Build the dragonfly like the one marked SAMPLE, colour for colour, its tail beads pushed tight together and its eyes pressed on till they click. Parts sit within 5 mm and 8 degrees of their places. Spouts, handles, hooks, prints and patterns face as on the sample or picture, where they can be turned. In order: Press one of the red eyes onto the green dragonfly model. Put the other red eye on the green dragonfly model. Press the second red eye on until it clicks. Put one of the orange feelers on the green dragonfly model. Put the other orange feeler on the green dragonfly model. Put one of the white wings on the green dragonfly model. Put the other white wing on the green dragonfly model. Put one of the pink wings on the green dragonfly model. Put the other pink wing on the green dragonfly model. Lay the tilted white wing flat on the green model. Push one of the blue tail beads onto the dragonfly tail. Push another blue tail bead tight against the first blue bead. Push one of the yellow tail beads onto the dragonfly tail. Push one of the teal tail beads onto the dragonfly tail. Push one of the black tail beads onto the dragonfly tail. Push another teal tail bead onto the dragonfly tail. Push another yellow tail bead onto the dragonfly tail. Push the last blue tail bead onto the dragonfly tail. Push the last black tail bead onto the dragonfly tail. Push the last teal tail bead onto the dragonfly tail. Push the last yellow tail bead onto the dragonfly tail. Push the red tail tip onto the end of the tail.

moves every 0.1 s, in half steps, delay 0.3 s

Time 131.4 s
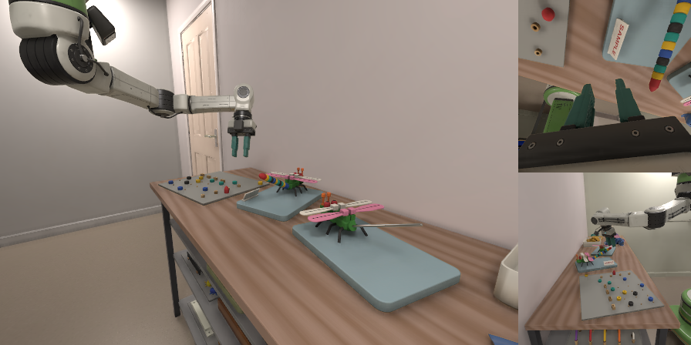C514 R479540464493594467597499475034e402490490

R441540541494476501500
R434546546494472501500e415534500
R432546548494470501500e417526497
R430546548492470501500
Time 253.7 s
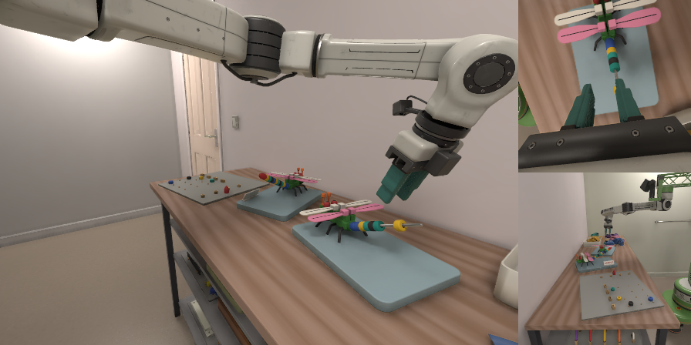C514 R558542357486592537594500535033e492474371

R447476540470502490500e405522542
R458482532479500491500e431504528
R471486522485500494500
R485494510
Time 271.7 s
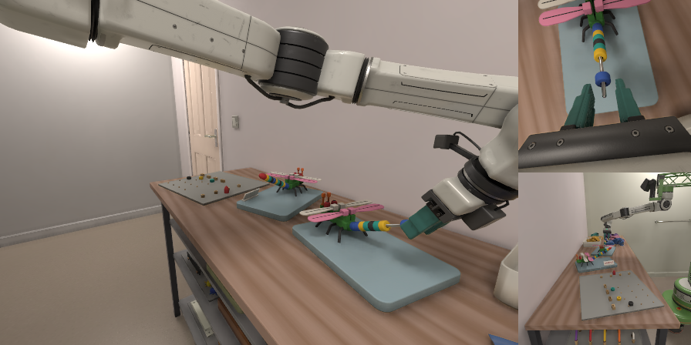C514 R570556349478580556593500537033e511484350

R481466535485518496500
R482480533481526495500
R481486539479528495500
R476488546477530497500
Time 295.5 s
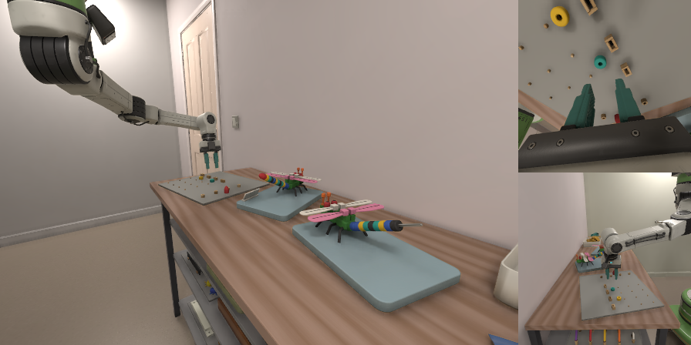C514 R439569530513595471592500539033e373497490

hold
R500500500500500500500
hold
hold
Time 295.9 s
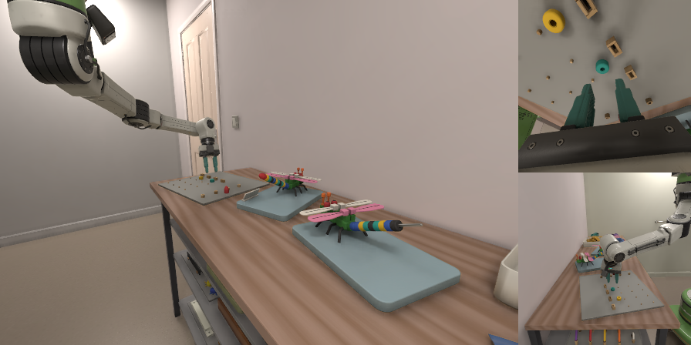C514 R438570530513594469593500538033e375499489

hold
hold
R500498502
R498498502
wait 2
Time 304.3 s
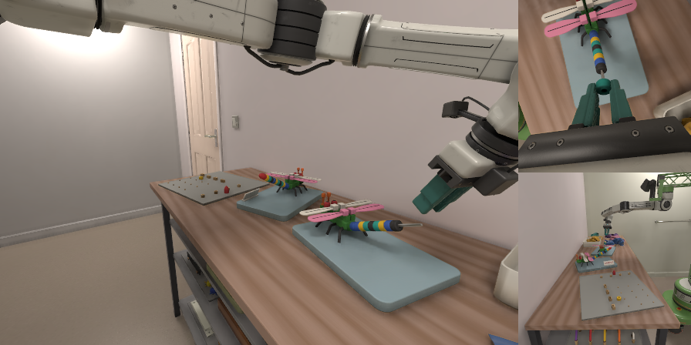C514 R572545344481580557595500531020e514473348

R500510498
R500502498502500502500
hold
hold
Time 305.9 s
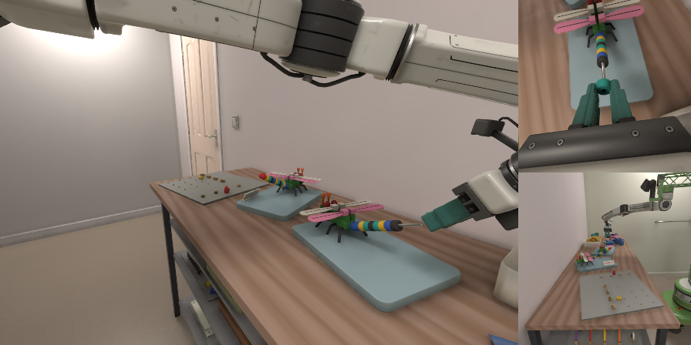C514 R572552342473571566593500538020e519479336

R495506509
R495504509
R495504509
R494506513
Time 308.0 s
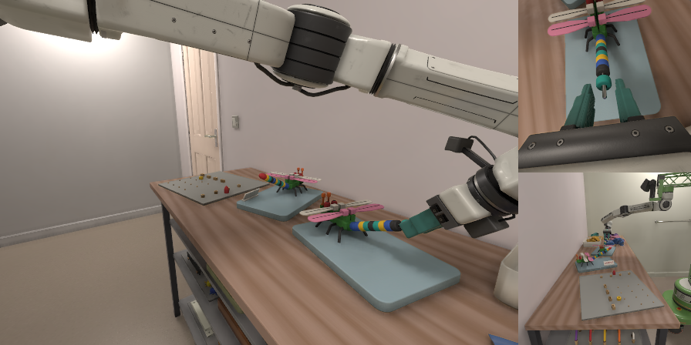C514 R569557349473570566592500538033e516481341

R488454518494496497500
R482464529487490496500
R480474533482482490500e472474548
R484488527478476487500e466484549
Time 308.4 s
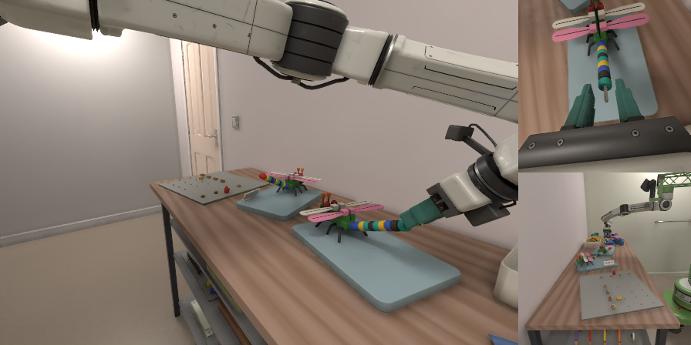C514 R568550351473572564592500539033e515477345

R482494529476474485500e459496554
R480496531474474485500
R479496535475474483500
R479498537477474481500
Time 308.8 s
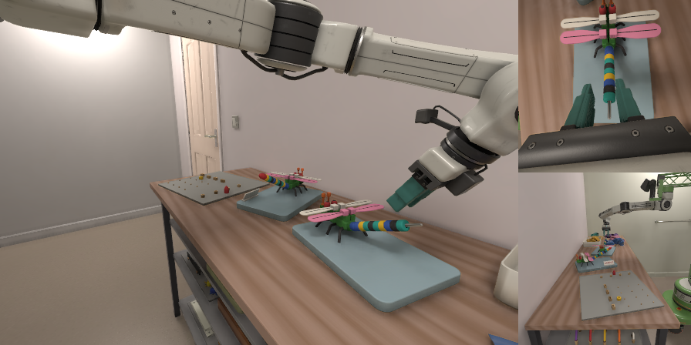C514 R565547357471583548585499553033e508473356

R479498539477474481500
R481496539479476481500
R483496535483480482500
R485496526488484484500
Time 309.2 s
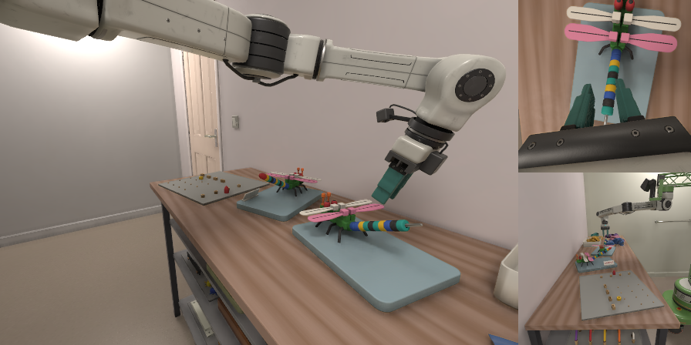C514 R560546365475593527573500569033e496475369

R492498515493490491500
hold
hold
R500500500500500500500
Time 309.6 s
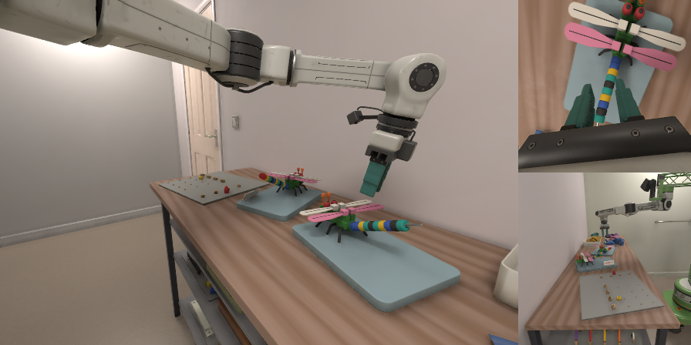C514 R557545371483598515564499577033e487477376

R500500500
B501505506
B502515518
B503526532
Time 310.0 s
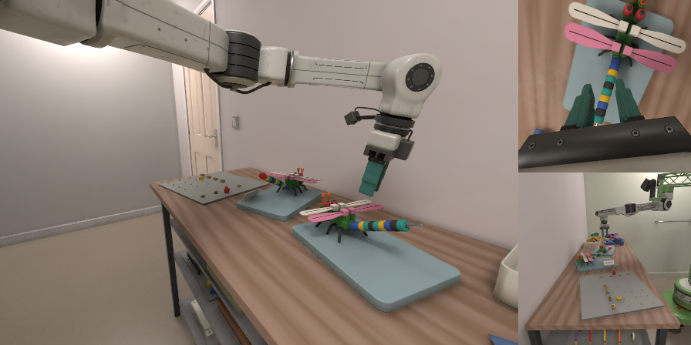C514 R557546372483598514564499577033e487477376

B504535544
B505543554
B505549562
B505554568
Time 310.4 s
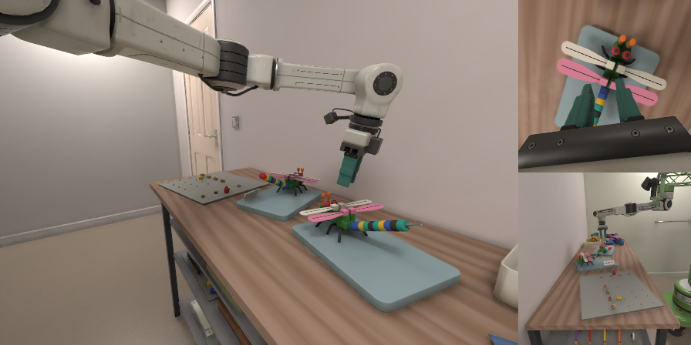C514 R546546400482597513556499583033e475477398

B506557571
B506558572
B505556571
B505553567
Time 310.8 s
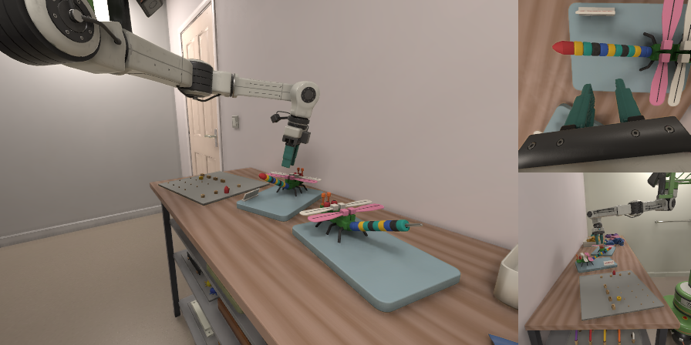C514 R511546460480597509538499592033e442477443

B505548561
B504541552
B504532541
B503522528
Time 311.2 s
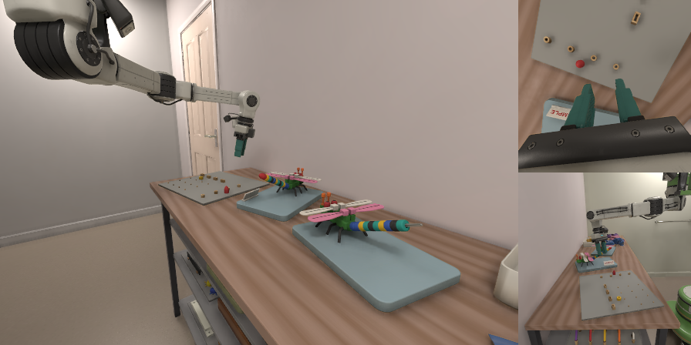C514 R464546511478598504518500598033e400477481

B502512515
hold
hold
hold
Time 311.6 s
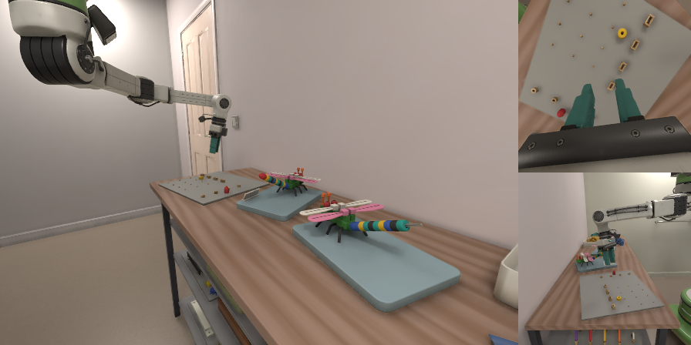C514 R440546531478598502509500600033e379477494

hold
hold
hold
R491512505499492492500
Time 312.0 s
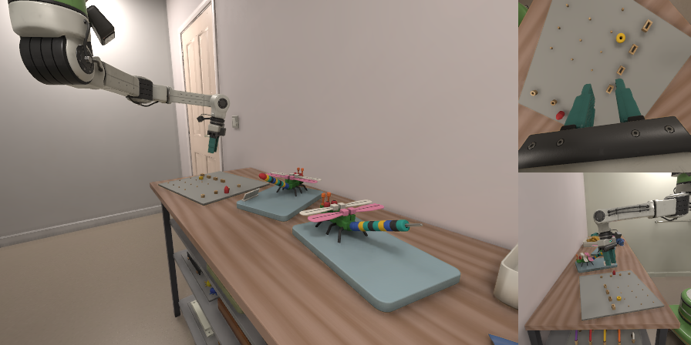C514 R440546531478598503509499600033e379477494

R482526513499486482500
R472538520501480476500
R471542522500478472500
R469542525500476472500
R467542525502476471500
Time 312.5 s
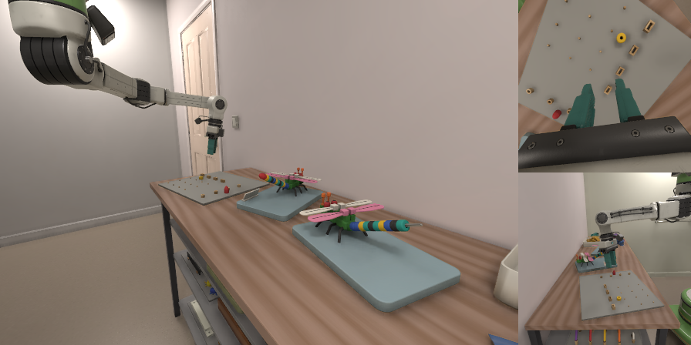C514 R438549532486599501502499600033e371482494

R469542525506476471500
R469542526506476471500e440544474
R467540527506478473500
R467540527509478475500
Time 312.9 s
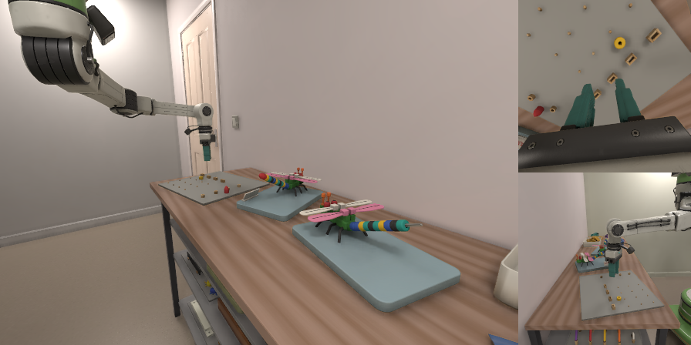C514 R431559538507600501484500599033e358492489

R473534524509480477500
R480526519505484481500
R489514510503492490500
hold
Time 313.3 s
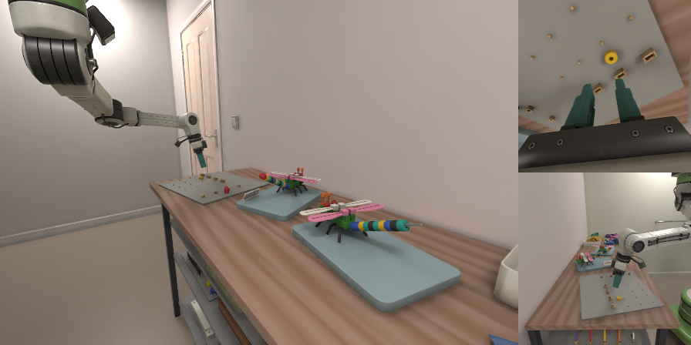C514 R424568544526596509468500595033e347502483

R500500500502500500500
hold
hold
hold
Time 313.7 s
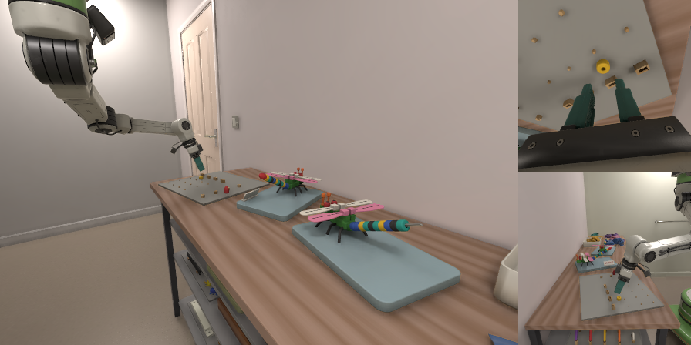C514 R422570546532594513463500593033e345505481

hold
R498498500
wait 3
R500514500
R500530500
R500540500
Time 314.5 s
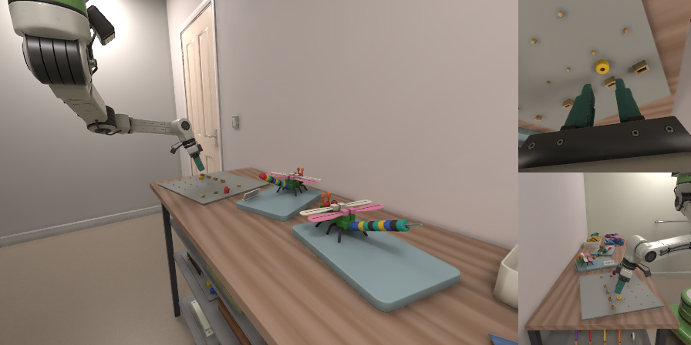C514 R422570546532594513463500593033e345505481

R500538500
R500532498
R500524498
R500514500
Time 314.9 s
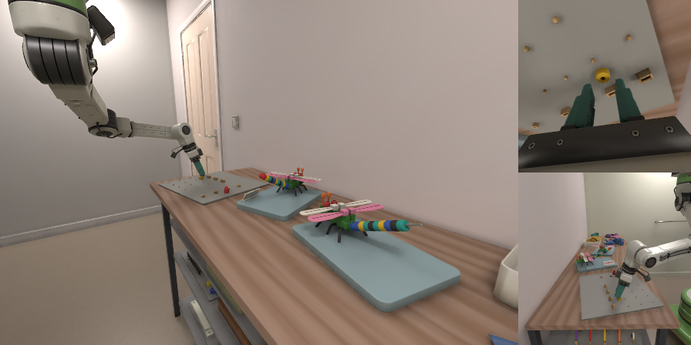C514 R422578546532594513463500593033e347509480

R500506500
R500502500
hold
R500500500498500500492
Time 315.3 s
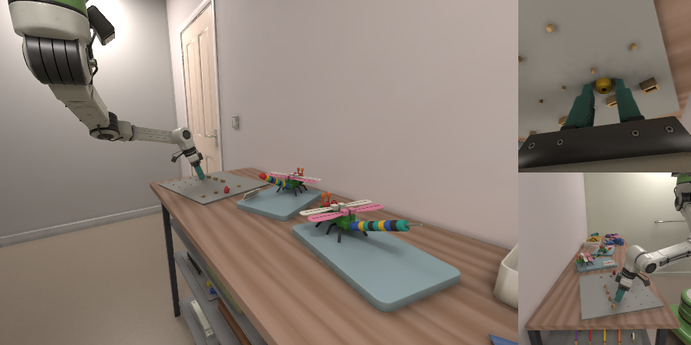C514 R422581546532594513463500593033e348511479

hold
hold
hold
R500498500502500500492
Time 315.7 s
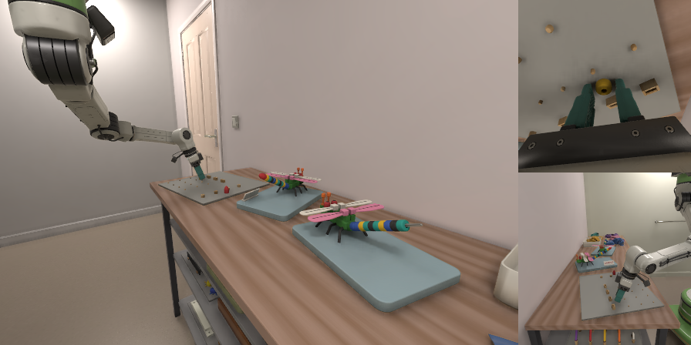C514 R422582546532594512463501593033e348511479

Re499492504
R500500498500500500492
hold
R500500500500500500492
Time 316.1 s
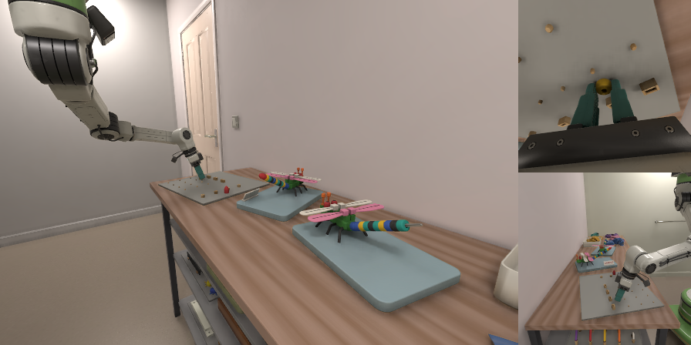C514 R422582546532594513463500593022e348510479

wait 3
R502478498
R505458495500500502500
R515448490497504506500
R524452483494512513500
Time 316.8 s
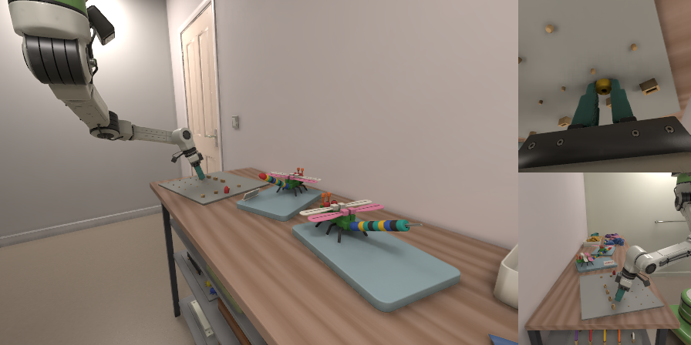C514 R422580546532594513463500593022e347509480

R529452476493518521500
R531454474491522525500
R534452471492524527500
R538448470494526529500e563442534
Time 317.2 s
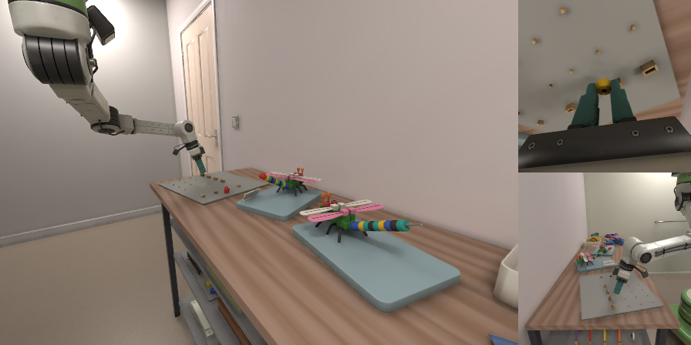C514 R427569542524597508470500595022e351501484

R542444468496526531500e569438531
R540444468496526531500e574442526
R540444470496524529500e573450518
R538446470498524529500e575450514
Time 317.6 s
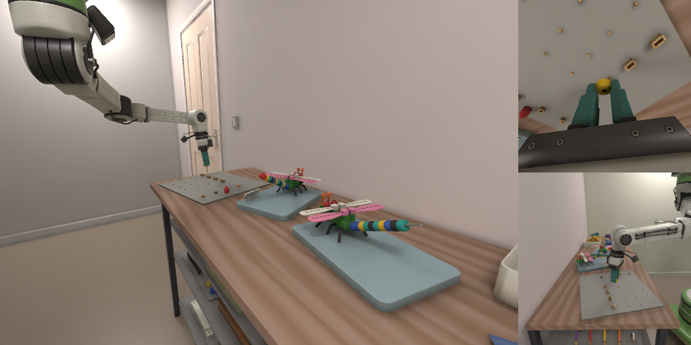C514 R433560537506600501486499599022e364489491

R533454475499520524500
R524464483501516518500
R513480492501508510500
hold
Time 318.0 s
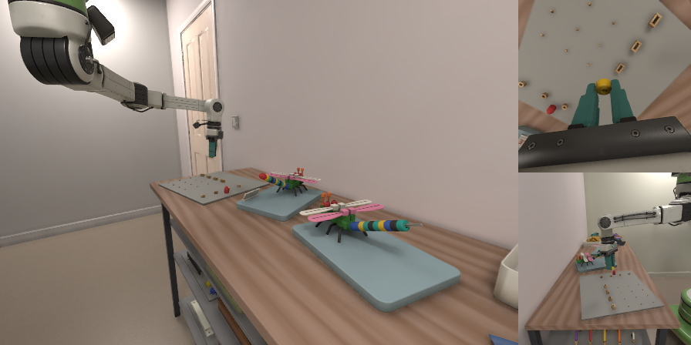C514 R442548530485599501504500600022e379479494

R500500500500500500500
hold
hold
hold
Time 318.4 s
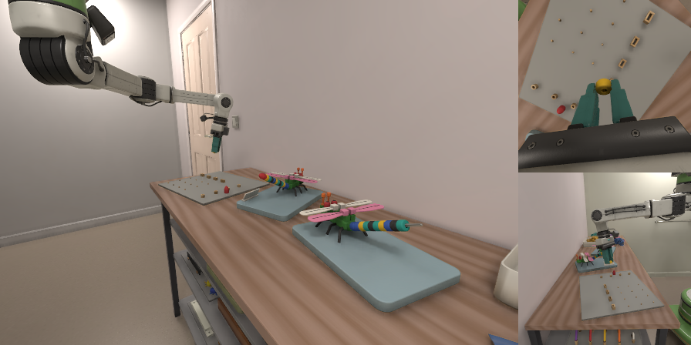C514 R444545529478598502510500600022e382477494

B500498498
B498491488
B496480475
B495470462
B493462452
B491456442
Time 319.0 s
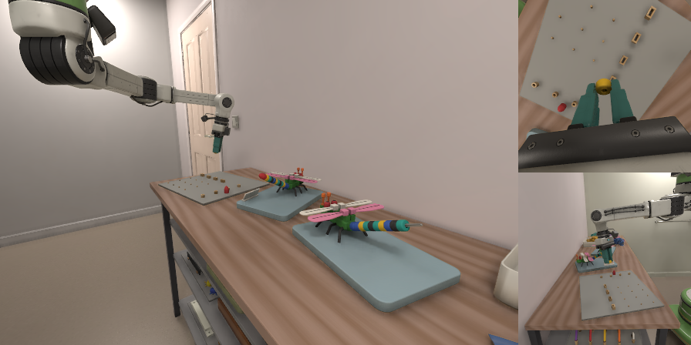C514 R454545520479598503513500599022e391477489

B489450435
B488446430
B488444427
B488444427
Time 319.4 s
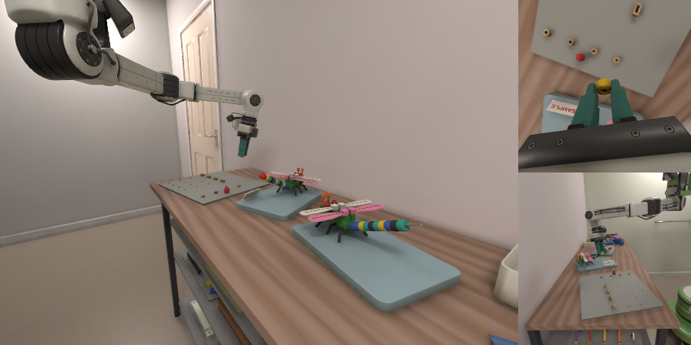C514 R491545487479598506528500596022e428477459

B488446430
R498498500 B489451436
B491457443
B493464453
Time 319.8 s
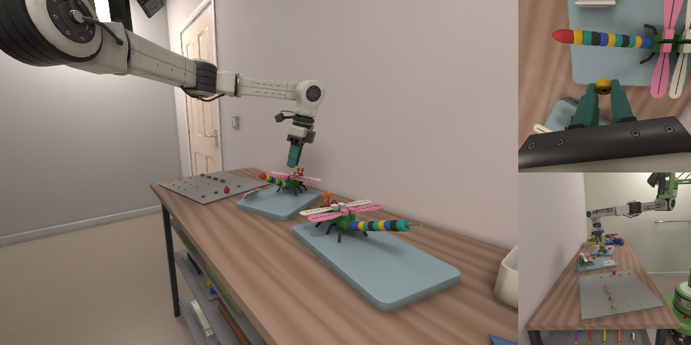C514 R535545426481598511549500587022e468477413

B495472464
B497482477
B499492490
hold
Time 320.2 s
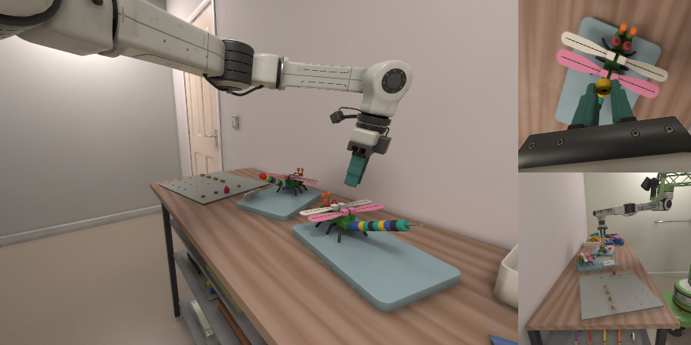C514 R557545376483598514562500578022e488477378

hold
hold
R506498483505508505500
R513498466512514512500
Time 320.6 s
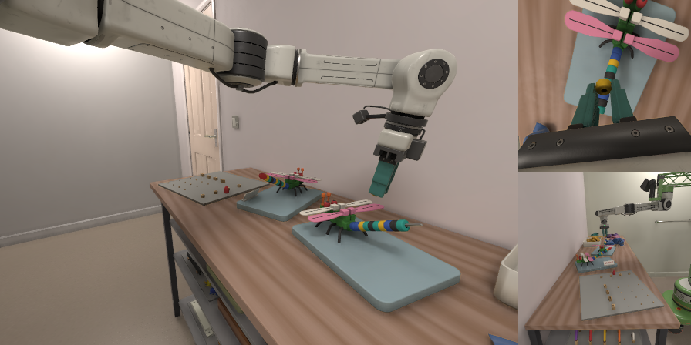C514 R560545367483598514564500577022e490477374

R520498453517520518500
R523496448519522520500
R523496446523524519500
R525496446523524517500
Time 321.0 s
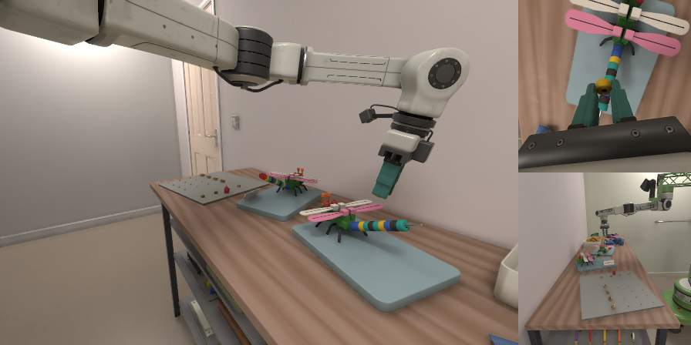C514 R562545362479596521570500572022e497476368

R523498450523526517500
R522502453523524517500
R520508457524524515500e547496429
R519514465524524513500
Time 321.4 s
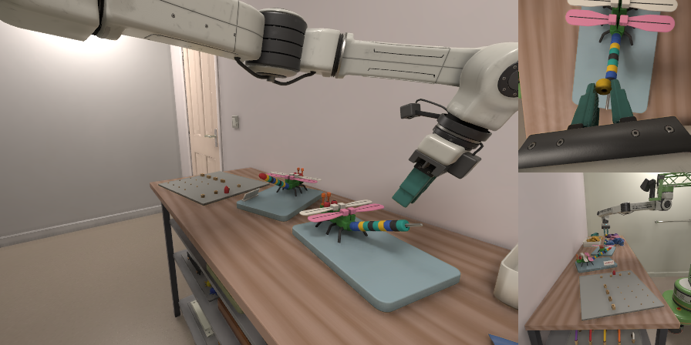C514 R567544351472587540581500558022e510475354

R515518476521520509500
R508522487517516508500
R503514495509510505500
R500504500
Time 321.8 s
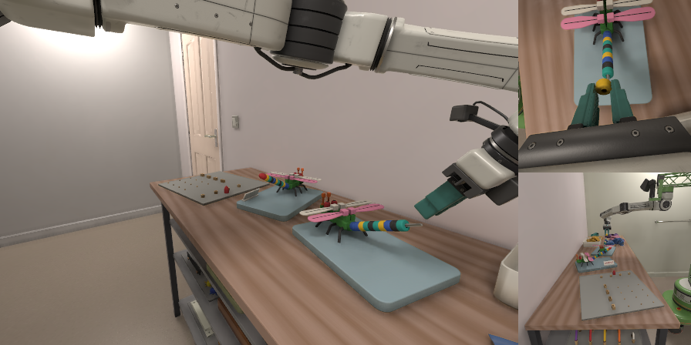C514 R572547343472575559590500543022e518475340

hold
hold
hold
hold
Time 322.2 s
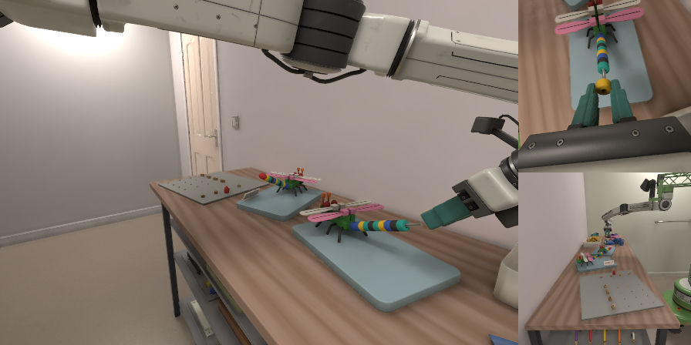C514 R572549342473571565593500537022e519477337

R500500498
hold
R500500498
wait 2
R500510500502500500500
R500520500
R498520502
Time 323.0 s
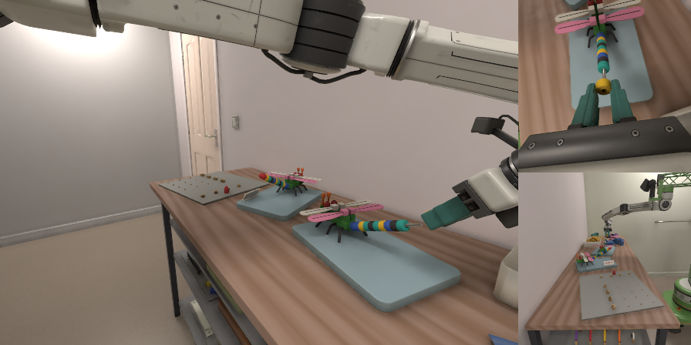C514 R572549342473571565593500538022e519477337

R497514506
R497508508
R497506508
R495504509
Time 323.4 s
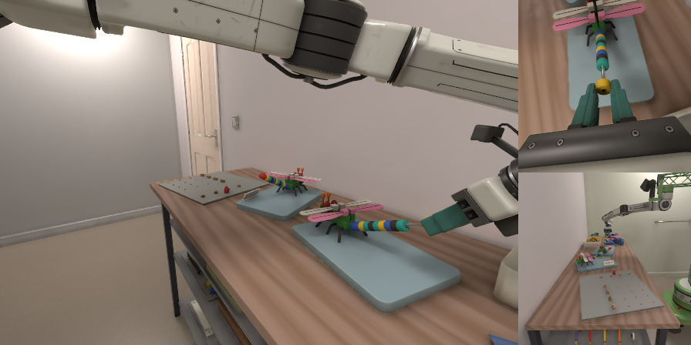C514 R572553342473570566593500538022e519479337

R495504511
R494504513
R492506515
R492508517
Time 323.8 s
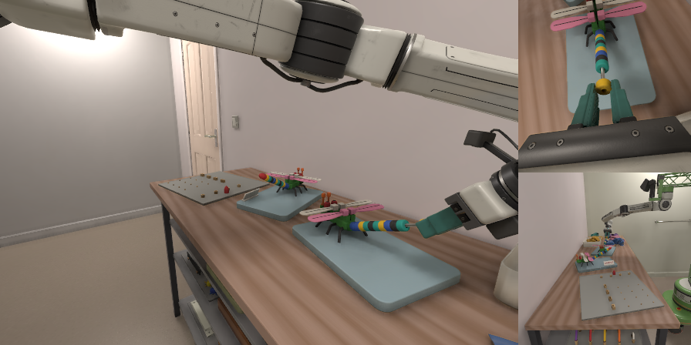C514 R571554344473570566593500538022e518480338

R493508519
R492508517
R492506515
R495504511
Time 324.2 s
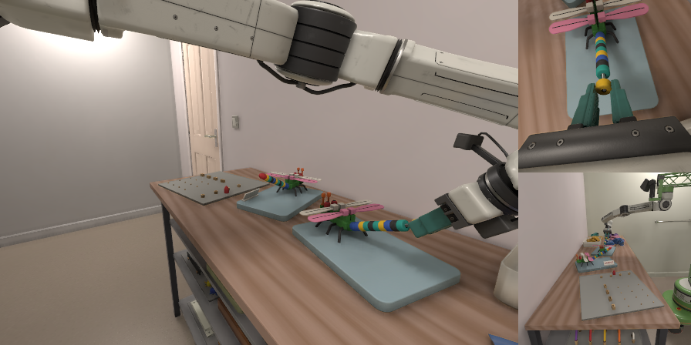C514 R570556347473570566593500538022e517481341

hold
hold
R500500500500500500512
hold
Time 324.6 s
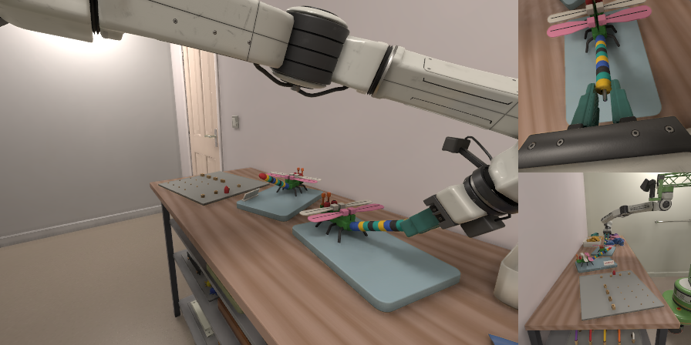C514 R569557350473570566593500538022e516481342

hold
hold
hold
hold
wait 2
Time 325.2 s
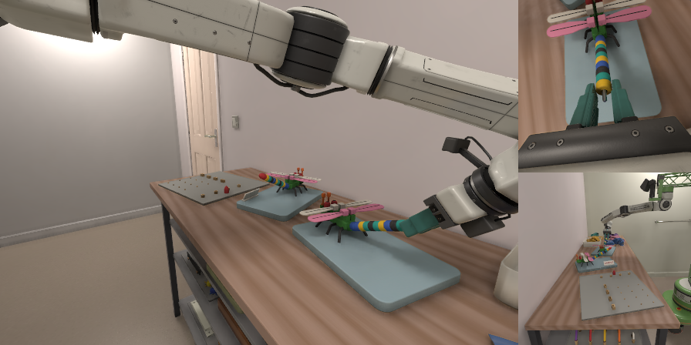C514 R569557350473570566593500538033e516481342

R498478498
R497458496498502498500
R492448489494502497497e491458523
R485454482487504496500
R485464478477508491500
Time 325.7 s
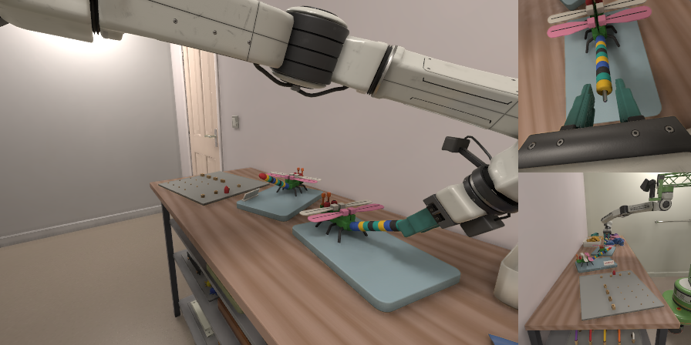C514 R569554350474571566593500537034e515478344

R487478478468510488500
R488484475466510489500
R486486472464510489500
R484484470464510491500
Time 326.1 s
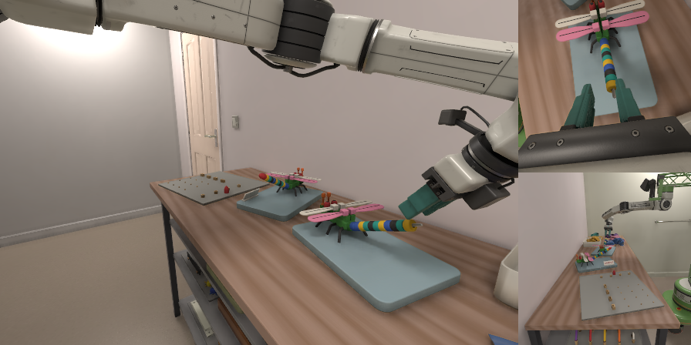C514 R566545346482582555595499532031e510471354

R482484470464510491500
R484486472469508492500
R487490480475506493500e470502528
R494494489e484500514
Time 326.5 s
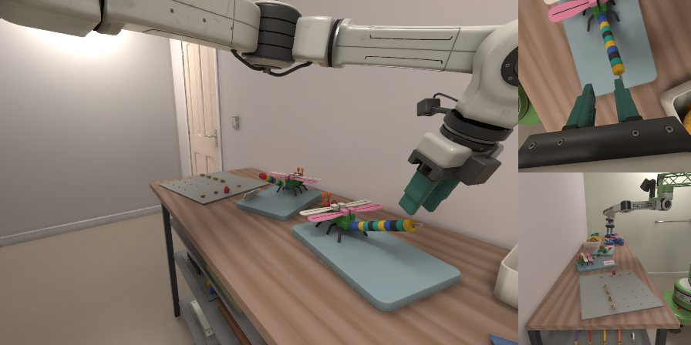C514 R563542340491593535597500525031e500471366

R497496496496502501500e495498505
hold
R498502500500500500500
hold
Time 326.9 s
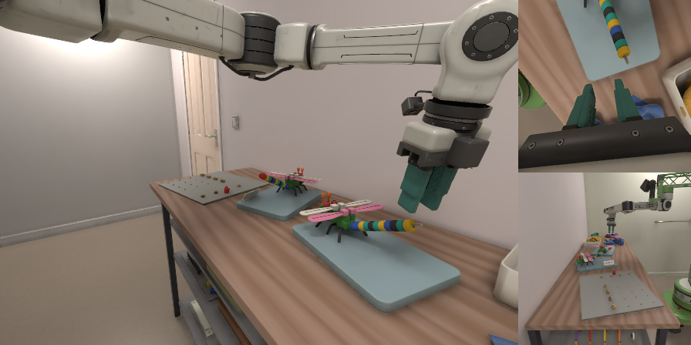C514 R561540336496598522598499522031e496472370

hold
hold
B501505506
B502515519
